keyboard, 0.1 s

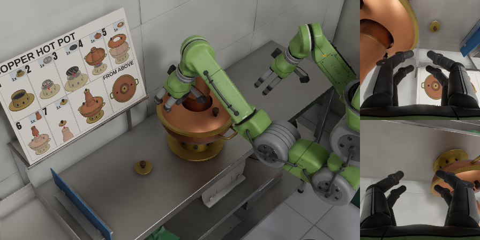R 293 1000 1170, -33 90 27, -62 0 -78, 65, tips 18 -41 147, 18 41 146, -18 40 146, -18 -41 146. L -34 937 1010, -30 91 27, -67 0 -74, 26, tips 18 21 146, 18 -21 146, -18 -21 146, -18 21 146. Base. Camera 1234, 0 71 70, 100 0 0

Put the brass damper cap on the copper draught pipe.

L> a11 f20 s6 q1 x1 thumb 0 -1 0
